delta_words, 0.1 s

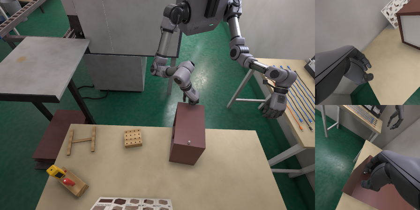R 217 765 623, -15 99 5, 97 15 -18, 28, tips 15 25 125, 22 66 125, 5 70 126, -11 40 66, -27 38 59. L 653 743 525, -1 100 -3, 27 4 96, 16, tips 15 -31 124, 22 -62 125, 5 -62 125, -12 -63 122, -32 -64 110. Base. Camera 1855, 3 79 61, 100 -3 0

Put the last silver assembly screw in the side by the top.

R left 1 down 4 near 1 tipaway 0 open 10t500498500i502519502m500498499r500500500l500500499 L right 1 open 1t500500500i500500501m500500500r500500500l500500500 B500500500
